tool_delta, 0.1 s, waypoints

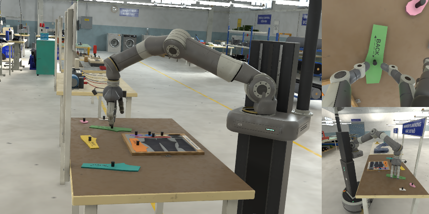R -212 476 2102, 1 100 7, 5 -7 100, 29, tips 0 -27 176, 30 124 157, 0 25 178, -30 124 157. Base. Camera 524, 1 19 98, 100 -6 0

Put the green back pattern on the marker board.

R500499511500500499491t500505500i500499500m500495500r500500500 B500500500
